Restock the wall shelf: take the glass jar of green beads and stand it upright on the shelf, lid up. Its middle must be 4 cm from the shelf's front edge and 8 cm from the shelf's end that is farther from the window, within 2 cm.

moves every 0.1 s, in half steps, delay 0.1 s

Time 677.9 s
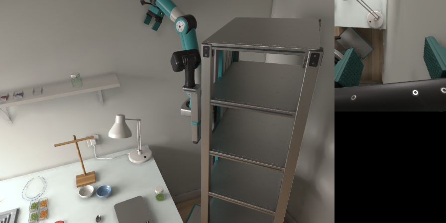C529 R469575647449585491450479584094e520567603

hold
R497492488502498498500
R492480467508496497500
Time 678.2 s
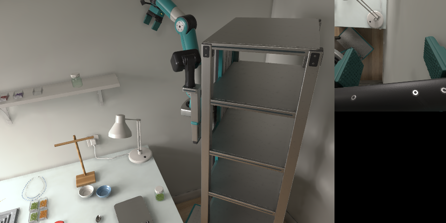C529 R469575647449586491450479584094e520567603

R486468441514490495500
R479462422520488495500
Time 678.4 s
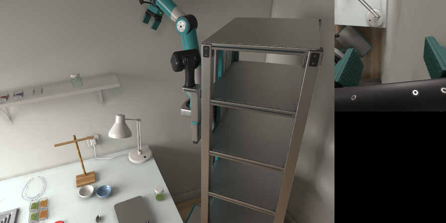C529 R468572643451587493448477582094e521566601

R470468410524486498500
R460476403526484500500
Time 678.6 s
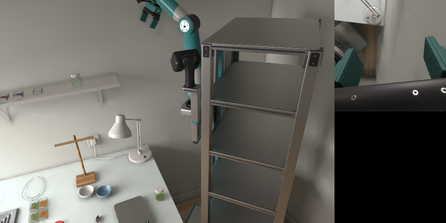C529 R464568632453588499442470576094e526565594

R449490400528482504500
R442504404528482508500
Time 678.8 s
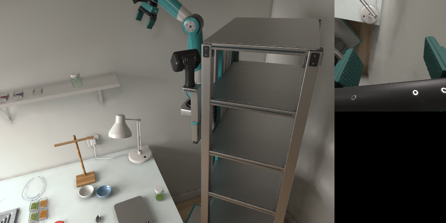C529 R459566622452588505438463569094e531565591

R438520404528484508500e528500496
R442532408526486508500e524498502
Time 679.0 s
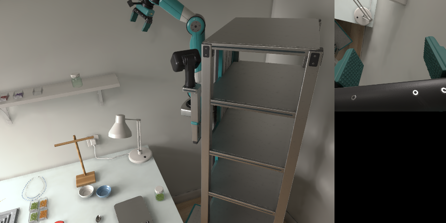C529 R454568614450586509436456563094e532565590

R446540408526486508500e518500505
R450548408524486508500e506500504
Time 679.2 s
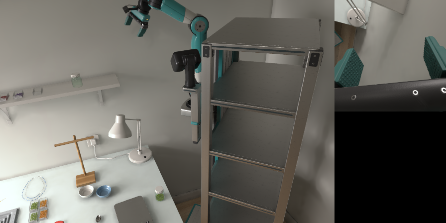C529 R448572605447584515434449555094e535565590

R456556409520486507500e504500504
R462566411516486507500
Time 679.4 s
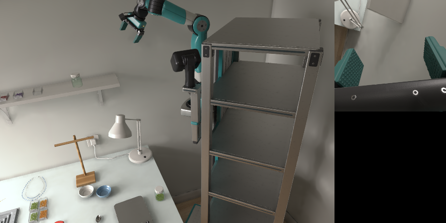C529 R443577595444581519433443548094e535565591

R468572416512486505500
R474580416508484505500
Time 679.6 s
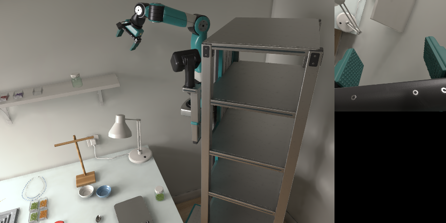C529 R439584586441578521432439541094e536565591

R477584422504484504500
R483590429500484504500
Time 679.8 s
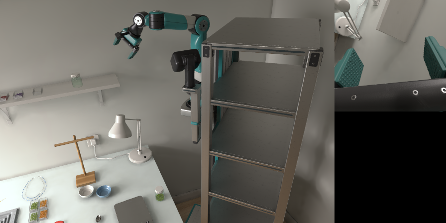C529 R436594576438577519431436535094e535565591

R485598433496484504500
R488602435492484501500
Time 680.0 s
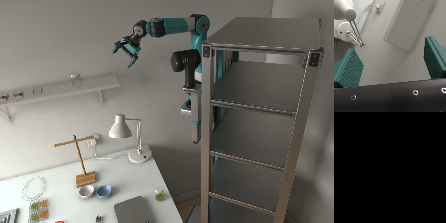C529 R434604568436576514430436531094e535565591

R494602441490484501500
R498608444488482499500
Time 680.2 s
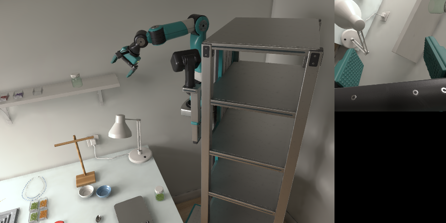C529 R434612563436576510429436530094e534565591

R501608450486482497500
R505610452484484495500
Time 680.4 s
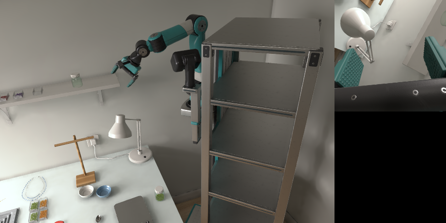C529 R433625556435576500427438528094e531565589

R509612455482484493500
R513610457482484493500
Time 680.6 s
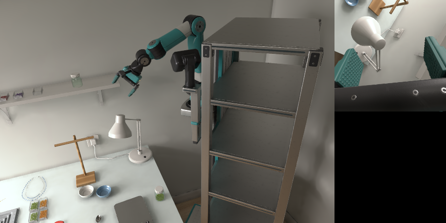C529 R434634552437577494425440528094e530565588

R515614459481486491500
R517612461481486491500
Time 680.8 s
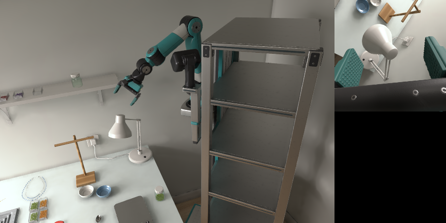C529 R435645547439578486422444527094e526565585

R521614463479486489500
R524612466479488487500
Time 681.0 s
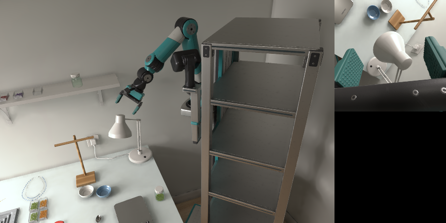C529 R438660542444579475418450527094e516567581

R526614468479488487500
R528614468481490487500
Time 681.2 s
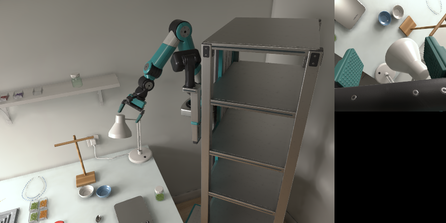C529 R440671538449579467414456527094e507570577

R532614470481492485500
R536612472481492485500
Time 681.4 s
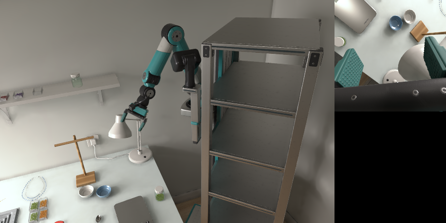C529 R444683535454579460411462527094e497574573

R536612476483494485500
R538610478483496485500
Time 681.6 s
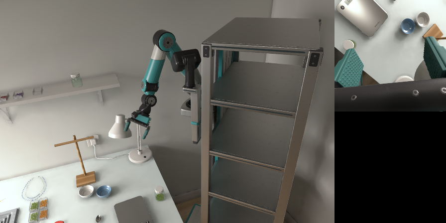C529 R446692533458579455409468528094e492578571

R537608480485498485500
R539608483485500485500
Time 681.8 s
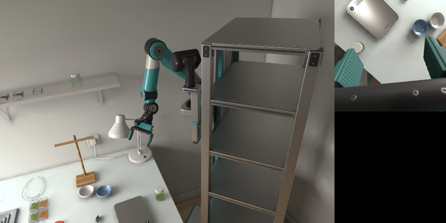C529 R450703530463578450408474528094e481586567

R541608483487502487500
R541610487489504487500
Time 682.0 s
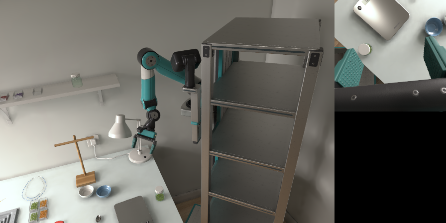C529 R455717528467577445406482530094e466603563

R543610489489506487500
R545608491489508487500
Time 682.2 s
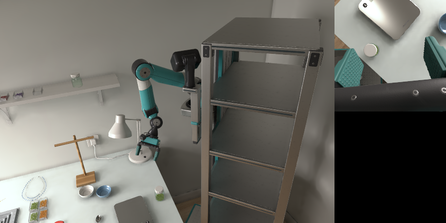C529 R460729526470576443406487533094e459618560

R545606491491508489500
R545604491491508491500
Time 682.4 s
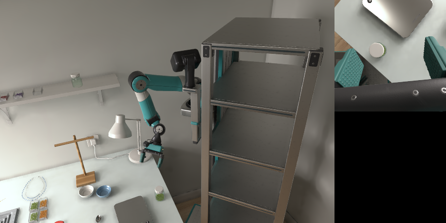C529 R463737526471576442407492536094e456625559

R543596493493508491500
R538586497492508493500
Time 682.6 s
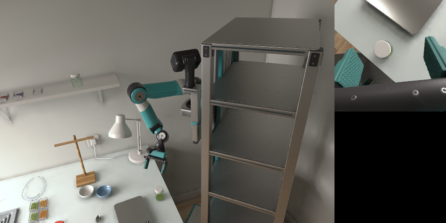C529 R469751525471575440408496539094e452647557

R530566496494508496500
R524552500496506498500
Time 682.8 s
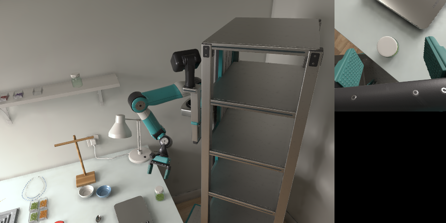C529 R472757524471574439409499542094e452653557

R514530497
R506514500498502498500
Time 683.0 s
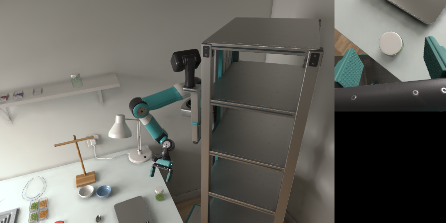C529 R474761524470574439410499543094e453661557

hold
R500500500500500500500
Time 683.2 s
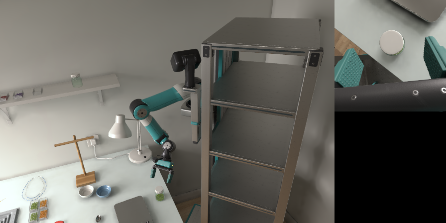C529 R474762524471573439410501544094e453664557

hold
hold
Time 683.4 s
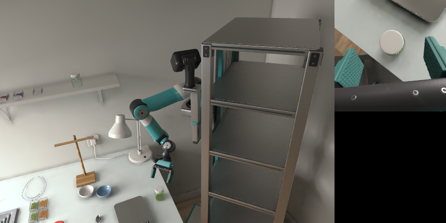C529 R474762524470573439410500544094e453664557

R498508498
R497522492
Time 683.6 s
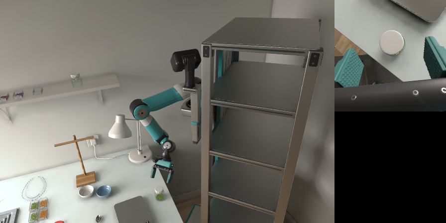C529 R474762524470573439410500544094e453664557

R493538485
R491550481
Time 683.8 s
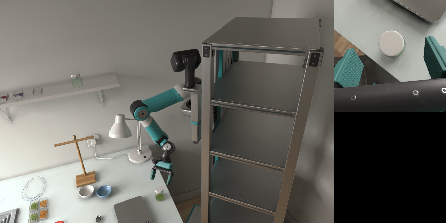C529 R474765523470573439410500544094e454665555

R491556481
R489554479
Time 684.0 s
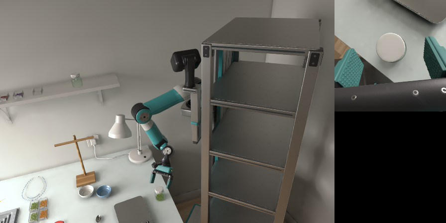C529 R473771521470573439410500544094e455668553

R491548481
R493540485
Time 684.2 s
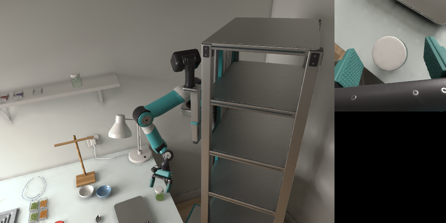C529 R471777519470573439410500544094e458671550

R495530492
R496520494
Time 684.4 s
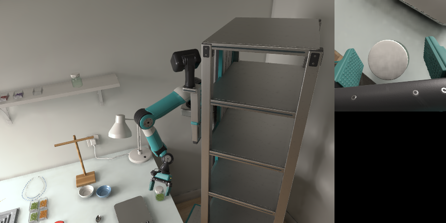C529 R471781517470573439410500544094e459674548

R498510496
R500504498
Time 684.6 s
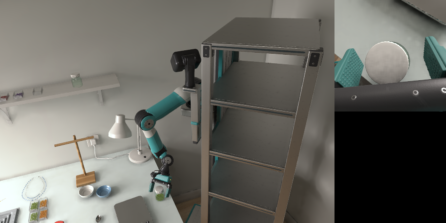C529 R471783517471573439410500544094e460675547

hold
R500500500500500500460
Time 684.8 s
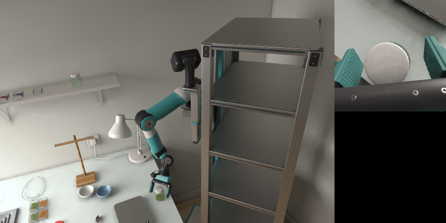C529 R471783517470573439410500544094e461676547

R500500500500500500460
R500500500500500500460
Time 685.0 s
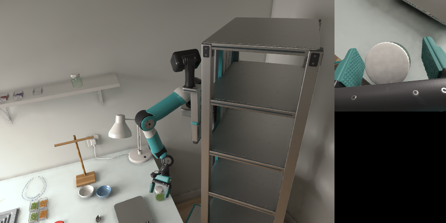C529 R471783516470573439410500544077e461676547

R500500500500500500460
R500500500500500500490
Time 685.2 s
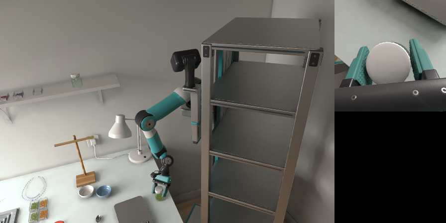C529 R471783516470573439410500544055e461676547

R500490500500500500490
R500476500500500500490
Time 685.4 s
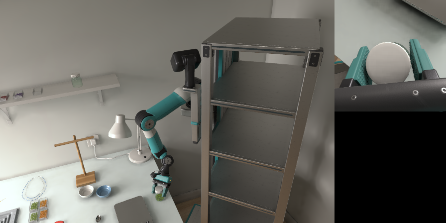C529 R471783517470573439410500544055e461676547

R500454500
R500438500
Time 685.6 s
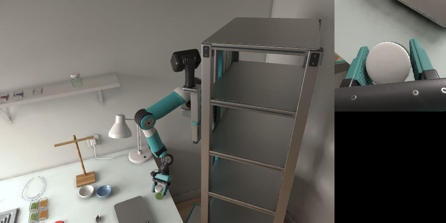C529 R471778517470573439410500544056e460671546

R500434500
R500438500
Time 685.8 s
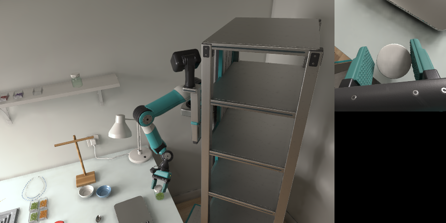C529 R471771517470574439410500544057e458665546

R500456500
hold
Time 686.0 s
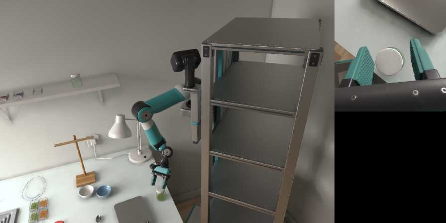C529 R471766517470573439410500544057e458662546

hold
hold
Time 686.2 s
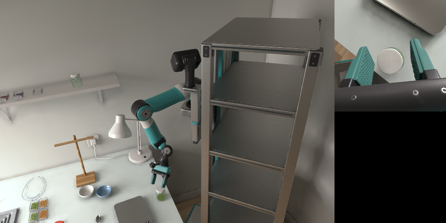C529 R471765517470573439410500544056e458660546

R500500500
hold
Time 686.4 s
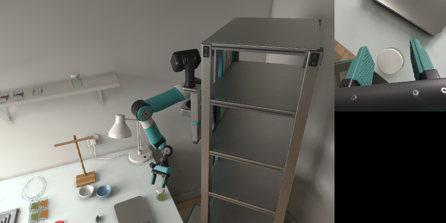C529 R471765517470573439410500544056e458660546

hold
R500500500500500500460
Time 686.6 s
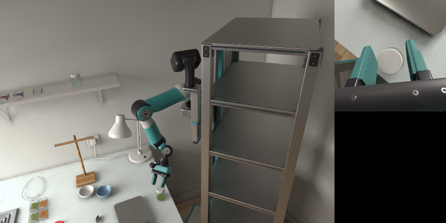C529 R471765517470573439410500544045e458660546

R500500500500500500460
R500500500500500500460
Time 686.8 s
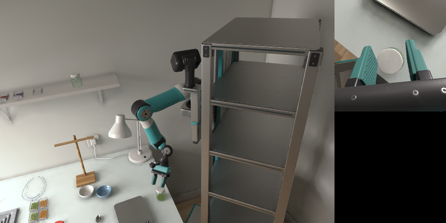C529 R471765517470573439410500544035e458660546

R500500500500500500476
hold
